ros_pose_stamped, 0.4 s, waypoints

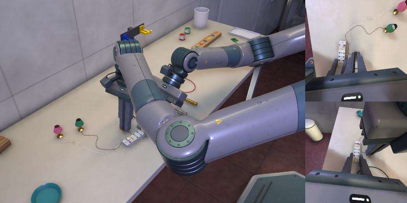R 568 411 20, 9 70 -71, 99 -12 0, 24. L 629 439 15, -1 15 -99, 99 13 0, 9. Camera 154 894 654, 48 -61 -63, -78 -62 0
right_pose: {position: {x: 0.5681, y: 0.4114, z: 0.0198}, orientation: {x: -0.693, y: -0.611, z: -0.286, w: 0.255}}
right_gripper: {position: 0.0241}
left_pose: {position: {x: 0.6286, y: 0.4388, z: 0.0148}, orientation: {x: -0.659, y: -0.749, z: -0.051, w: 0.055}}
left_gripper: {position: 0.0087}

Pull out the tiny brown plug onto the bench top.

right_pose: {position: {x: 0.5682, y: 0.4112, z: 0.0198}, orientation: {x: -0.693, y: -0.610, z: -0.287, w: 0.255}}
right_gripper: {position: 0.0000}
left_pose: {position: {x: 0.6288, y: 0.4386, z: 0.0154}, orientation: {x: -0.659, y: -0.749, z: -0.051, w: 0.055}}
left_gripper: {position: 0.0237}
